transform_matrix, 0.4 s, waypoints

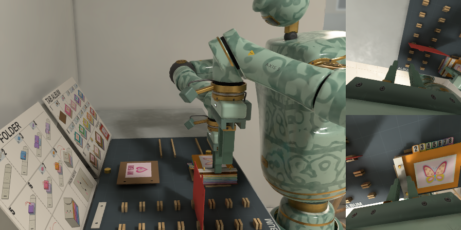R 325 63 844, 0 0 -100, 0 -100 0, 19. L 369 346 999, 0 -1 -100, 0 -100 1, 30. Base. Camera 521 1000 1266, -7 -96 -26, -100 7 0
right matrix: 1.000 0.000 -0.002 0.325 0.000 -1.000 -0.003 0.063 -0.002 0.003 -1.000 0.844; gripper: 0.019
left matrix: 1.000 0.003 0.003 0.369 0.003 -1.000 -0.009 0.346 0.003 0.009 -1.000 0.999; gripper: 0.030
base: 0.000 0.000 0.000

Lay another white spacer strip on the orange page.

right matrix: 1.000 -0.001 -0.001 0.326 -0.001 -1.000 -0.003 0.063 -0.001 0.003 -1.000 0.837; gripper: 0.000
left matrix: 1.000 0.003 0.003 0.369 0.003 -1.000 -0.008 0.346 0.003 0.008 -1.000 0.999
